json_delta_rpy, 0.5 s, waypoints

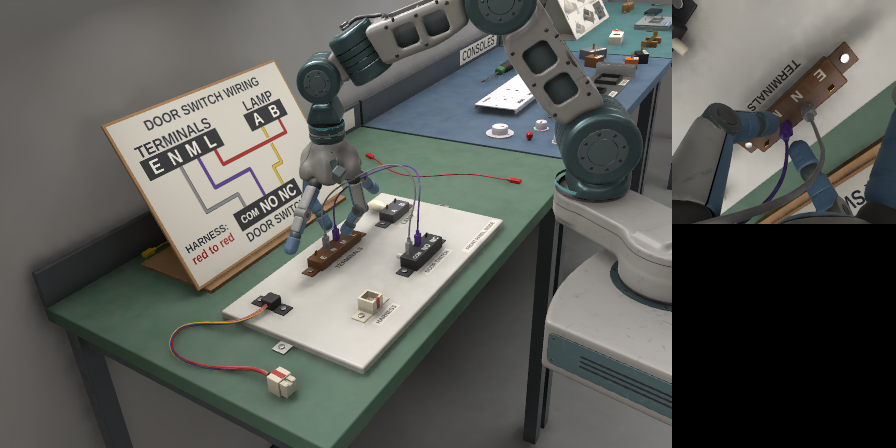R 556 181 65, -1 0 -100, 99 17 -1, 21, tips 0 -20 158, 124 0 138, 0 20 158, -124 0 138. Base. Camera -187 862 601, 65 -60 -47, -70 -71 -8

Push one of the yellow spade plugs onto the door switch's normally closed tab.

{"arm": {"position": {"x": 0.1, "y": 0.1, "z": 25.2}, "thumb": {"thumb_x": 0.0, "thumb_y": 0.2, "thumb_z": 0.0}, "index": {"index_x": 0.4, "index_y": 0.0, "index_z": -0.3}, "middle": {"middle_x": 0.0, "middle_y": -0.3, "middle_z": -0.1}, "ring": {"ring_x": -0.3, "ring_y": 0.0, "ring_z": 0.0}}}
